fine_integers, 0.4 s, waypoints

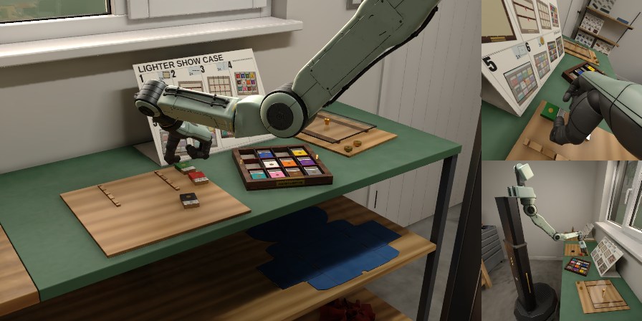R 588 -369 43, 16 -20 -97, -78 -63 0, 24, tips 22 26 129, 23 86 130, 8 52 90, -13 48 79. Base. Camera 339 965 629, 7 -91 -40, -100 -8 1
58806,-36911,4313,27094,-12981,3515,2368,2190,2626,12903,2272,8608,13005,797,5200,8961,-1349,4822,7922,0,0,0

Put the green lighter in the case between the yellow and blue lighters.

58652,-37018,1599,27112,-12995,3618,2424,2192,2619,12904,2269,8614,13000,799,5205,8934,-1355,4890,7863,12,7,2
